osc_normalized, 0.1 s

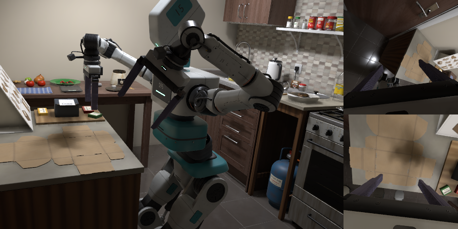R 430 -94 1025, 0 0 -100, 0 -100 0, 128. L 393 407 1140, 36 -39 -85, 53 -66 53, 128. Base. Camera 697 1237 1385, -43 -86 -28, -90 42 9

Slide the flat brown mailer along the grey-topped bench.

[0.000, 0.000, 0.000, 0.000, 0.000, 0.000, -1.00, 0.016, -0.002, -0.023, -0.111, -0.012, 0.026, -1.00, 0.000, 0.000, 0.000]
